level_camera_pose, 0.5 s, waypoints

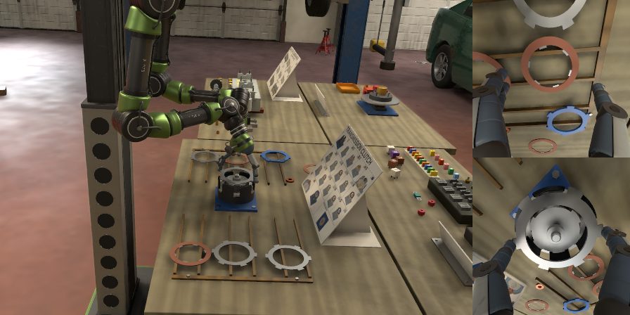R 52 724 1535, 0 100 0, -83 1 55, 126, tips 0 -66 146, 12 80 142, -12 104 128. L 50 759 1883, 0 100 0, 14 0 99, 126, tips 0 75 145, 12 -74 147, -12 -74 146. Base. Camera 1650, 2 40 92, 100 -5 0
R513681634500600500417501555126t500500500i500500500m500500500 L513690721500600500514500599126t500500500i500500500m500500500 B500500500

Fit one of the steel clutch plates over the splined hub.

R513682634500600500417500555126t500511502i500485505 L513690721499600500515500599126
